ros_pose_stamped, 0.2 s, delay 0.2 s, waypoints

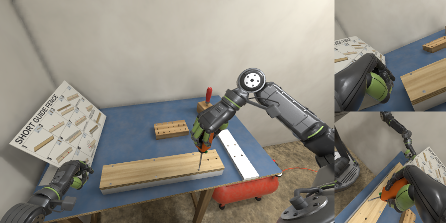R 337 -316 1048, 2 2 -100, 4 100 2, 23, tips 0 25 122, 21 51 121, 4 75 126, -11 79 121, -28 67 110. L 507 72 908, 30 -47 -83, -85 26 -46, 0, tips 21 -44 80, 17 -48 124, 6 -44 75, -10 -40 66, -22 -38 59. Base. Camera 99 -41 1448, 69 -35 -63, -45 -89 0
right_pose: {position: {x: 0.3366, y: -0.3158, z: 1.0475}, orientation: {x: 0.019, y: 1.000, z: 0.011, w: 0.009}}
right_gripper: {position: 0.0228}
right_thumb: {thumb_x: 0.0002, thumb_y: 0.0250, thumb_z: 0.1223}
right_index: {index_x: 0.0212, index_y: 0.0505, index_z: 0.1210}
right_middle: {middle_x: 0.0042, middle_y: 0.0751, middle_z: 0.1262}
right_ring: {ring_x: -0.0112, ring_y: 0.0788, ring_z: 0.1214}
right_little: {little_x: -0.0276, little_y: 0.0671, little_z: 0.1097}
left_pose: {position: {x: 0.5072, y: 0.0722, z: 0.9078}, orientation: {x: 0.534, y: -0.794, z: 0.291, w: 0.004}}
left_gripper: {position: 0.0000}
left_thumb: {thumb_x: 0.0212, thumb_y: -0.0443, thumb_z: 0.0804}
left_index: {index_x: 0.0174, index_y: -0.0476, index_z: 0.1241}
left_middle: {middle_x: 0.0061, middle_y: -0.0436, middle_z: 0.0747}
left_ring: {ring_x: -0.0098, ring_y: -0.0402, ring_z: 0.0664}
left_little: {little_x: -0.0223, little_y: -0.0385, little_z: 0.0594}
base: {forward: 0.0000, left: 0.0000, turn_left: 0.000}

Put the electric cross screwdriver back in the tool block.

right_pose: {position: {x: 0.3351, y: -0.3152, z: 1.0545}, orientation: {x: 0.012, y: 1.000, z: 0.012, w: 0.016}}
right_gripper: {position: 0.0087}
right_thumb: {thumb_x: 0.0106, thumb_y: 0.0720, thumb_z: 0.1005}
right_index: {index_x: 0.0204, index_y: 0.0509, index_z: 0.1210}
right_middle: {middle_x: 0.0049, middle_y: 0.0452, middle_z: 0.1133}
right_ring: {ring_x: -0.0112, ring_y: 0.0714, ring_z: 0.1205}
right_little: {little_x: -0.0187, little_y: 0.0641, little_z: 0.1084}
left_pose: {position: {x: 0.5064, y: 0.0735, z: 0.9082}, orientation: {x: 0.534, y: -0.794, z: 0.291, w: 0.004}}
left_thumb: {thumb_x: 0.0217, thumb_y: -0.0444, thumb_z: 0.0800}
left_index: {index_x: 0.0166, index_y: -0.0472, index_z: 0.1246}
left_middle: {middle_x: 0.0061, middle_y: -0.0430, middle_z: 0.0749}
left_ring: {ring_x: -0.0099, ring_y: -0.0403, ring_z: 0.0667}
left_little: {little_x: -0.0218, little_y: -0.0384, little_z: 0.0601}
base: {forward: -0.0001, left: 0.0000, turn_left: 0.000}
